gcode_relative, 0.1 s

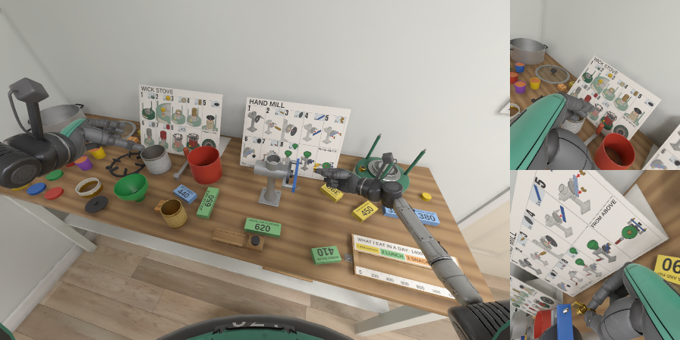R 559 -224 149, 24 97 -1, 80 -21 -56, 0, tips 16 41 123, 17 55 124, 7 45 63, -10 43 56, -21 41 51. L 468 301 367, 58 -58 -57, -71 -70 -1, 96, tips 15 12 123, 21 -106 124, 4 -106 125, -13 -107 122, -28 -104 102. Base. Head 0 46. Camera 81 0 649, 70 0 -72, 0 -100 0

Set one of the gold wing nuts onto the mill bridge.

T1 G91 G1 X2.3 Y4.8 Z-0.4
